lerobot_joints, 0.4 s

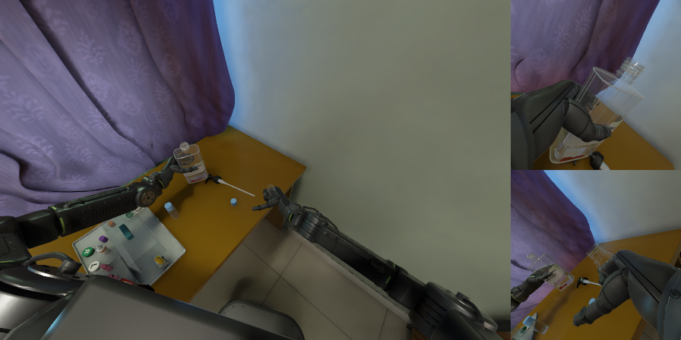R joints 32 28 -70 96 -1 -7 125, 463 100 871, -9 97 -22, 100 9 -3, 29, tips 13 -12 102, 14 28 52, 4 31 57, -8 27 50, -20 33 46. L joints 8 72 -43 93 77 24 66, 533 371 894, 61 -75 -26, -79 -60 -13, 43, tips 13 -11 104, 17 -66 105, 3 -66 105, -11 -66 102, -23 -65 91. Torso joints 729. Base. Head 14 49. Camera 128 21 1396, 64 16 -75, 25 -97 0
{"right_j1.pos": 32.4, "right_j2.pos": 27.7, "right_j3.pos": -70.2, "right_j4.pos": 96.3, "right_j5.pos": -0.7, "right_j6.pos": -6.6, "right_j7.pos": 124.8, "right_grip.pos": 36, "right_thumb_x.pos": 12.9, "right_thumb_y.pos": -11.7, "right_thumb_z.pos": 102.4, "right_index_x.pos": 14.4, "right_index_y.pos": 28.1, "right_index_z.pos": 52.4, "right_middle_x.pos": 4.4, "right_middle_y.pos": 30.9, "right_middle_z.pos": 57.0, "right_ring_x.pos": -7.8, "right_ring_y.pos": 27.1, "right_ring_z.pos": 50.0, "right_little_x.pos": -20.2, "right_little_y.pos": 33.2, "right_little_z.pos": 46.5, "left_j1.pos": 8.3, "left_j2.pos": 71.7, "left_j3.pos": -43.0, "left_j4.pos": 92.8, "left_j5.pos": 76.6, "left_j6.pos": 24.3, "left_j7.pos": 66.3, "left_grip.pos": 53, "left_thumb_x.pos": 13.3, "left_thumb_y.pos": -10.6, "left_thumb_z.pos": 104.4, "left_index_x.pos": 16.8, "left_index_y.pos": -66.5, "left_index_z.pos": 105.3, "left_middle_x.pos": 2.7, "left_middle_y.pos": -65.8, "left_middle_z.pos": 105.4, "left_ring_x.pos": -10.6, "left_ring_y.pos": -65.6, "left_ring_z.pos": 102.3, "left_little_x.pos": -23.0, "left_little_y.pos": -65.2, "left_little_z.pos": 91.4, "t1.pos": 728.9, "forward.pos": 0.0, "left.pos": 0.0, "turn_left.pos": 0.0, "pan.pos": 14.4, "tilt.pos": 48.6}

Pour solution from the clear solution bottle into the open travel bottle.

{"right_j1.pos": 39.0, "right_j2.pos": 31.7, "right_j3.pos": -75.9, "right_j4.pos": 105.2, "right_j5.pos": 0.9, "right_j6.pos": -26.3, "right_j7.pos": 128.8, "right_grip.pos": 41, "right_thumb_x.pos": 12.8, "right_thumb_y.pos": -11.8, "right_thumb_z.pos": 102.4, "right_index_x.pos": 14.3, "right_index_y.pos": 33.1, "right_index_z.pos": 47.4, "right_middle_x.pos": 4.2, "right_middle_y.pos": 35.0, "right_middle_z.pos": 50.4, "right_ring_x.pos": -8.1, "right_ring_y.pos": 30.3, "right_ring_z.pos": 45.7, "right_little_x.pos": -16.8, "right_little_y.pos": 35.1, "right_little_z.pos": 45.5, "left_j1.pos": 4.1, "left_j2.pos": 56.4, "left_j3.pos": -38.5, "left_j4.pos": 106.8, "left_j5.pos": 116.7, "left_j6.pos": 37.6, "left_j7.pos": 2.3, "left_grip.pos": 35, "left_thumb_x.pos": 14.4, "left_thumb_y.pos": -37.7, "left_thumb_z.pos": 98.1, "left_index_x.pos": 16.9, "left_index_y.pos": -54.8, "left_index_z.pos": 103.4, "left_middle_x.pos": 3.4, "left_middle_y.pos": -56.4, "left_middle_z.pos": 103.2, "left_ring_x.pos": -9.8, "left_ring_y.pos": -61.5, "left_ring_z.pos": 101.3, "left_little_x.pos": -22.9, "left_little_y.pos": -64.3, "left_little_z.pos": 91.4, "t1.pos": 728.7, "forward.pos": 0.0, "left.pos": 0.0, "turn_left.pos": 0.0, "pan.pos": 14.2, "tilt.pos": 48.6}
